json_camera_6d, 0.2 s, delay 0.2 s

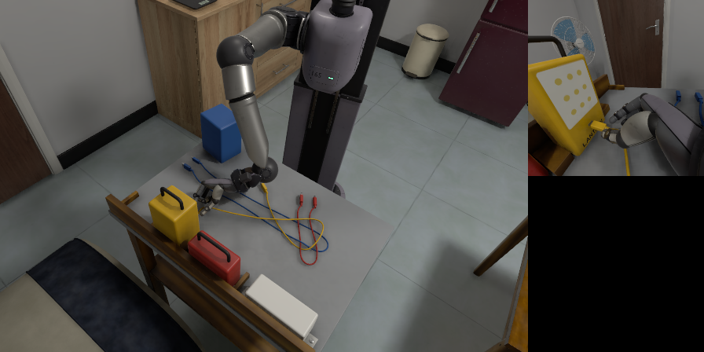R -170 87 926, -51 85 -15, -84 -44 33, 6, tips 12 26 105, 13 53 106, 5 37 62, -9 34 55. Base. Camera 788, 7 -68 -73
{"arm": {"position": [-0.170, 0.087, 0.926], "rotation": [-0.214, -0.291, -0.932, -0.836, -0.439, 0.329], "gripper": 0.006, "thumb": [0.012, 0.026, 0.105], "index": [0.013, 0.053, 0.106], "middle": [0.005, 0.037, 0.062], "ring": [-0.009, 0.034, 0.055]}, "base": [0.000, 0.000, 0.000]}

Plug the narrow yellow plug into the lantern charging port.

{"arm": {"position": [-0.168, 0.092, 0.932], "rotation": [-0.214, -0.291, -0.933, -0.836, -0.440, 0.329], "gripper": 0.006, "thumb": [0.012, 0.026, 0.105], "index": [0.013, 0.053, 0.106], "middle": [0.005, 0.037, 0.062], "ring": [-0.009, 0.034, 0.055]}, "base": [0.000, 0.000, -0.001]}
